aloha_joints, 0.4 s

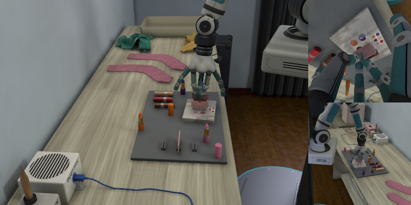R joints -32 23 136 26 17 -98, 372 230 871, 3 16 -99, -28 95 15, 0, tips 0 -8 146, 90 -29 145, 6 6 147, -5 5 149, -90 -29 145. Torso joints 704. Camera 0 1263 1435, 42 -77 -48, -89 -46 -3
[-0.553, 0.399, 2.366, 0.445, 0.292, -1.718, 0.00, 0.000, -0.008, 0.146, 0.090, -0.029, 0.145, 0.006, 0.006, 0.147, -0.005, 0.005, 0.149, -0.090, -0.029, 0.145, 0.704]

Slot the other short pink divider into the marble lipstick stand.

[-0.554, 0.429, 2.362, 0.485, 0.269, -1.758, 0.02, 0.000, 0.006, 0.138, 0.089, -0.029, 0.145, -0.005, -0.007, 0.137, 0.007, -0.013, 0.135, -0.089, -0.029, 0.145, 0.704]
